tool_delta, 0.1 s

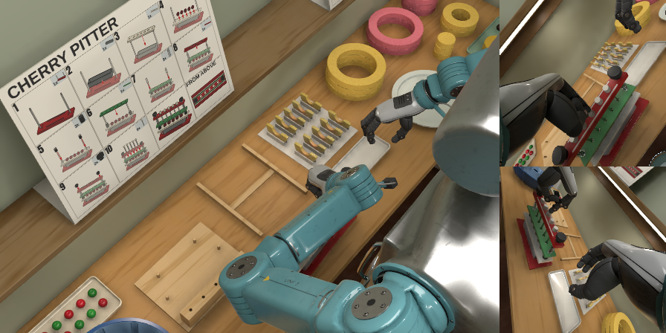R 306 1181 919, -7 100 0, -100 -7 4, 37, tips 15 21 124, 24 73 125, 7 73 125. L 157 1196 758, 0 100 0, 54 0 -84, 0, tips 21 -44 81, 17 -48 125, 6 -44 75. Base. Camera 1383, 0 82 58, 100 0 0

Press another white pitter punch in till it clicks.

R500500500500500500499t500500500i500500500m500500500 L517494493500500500500t500499500i500499500m500500500
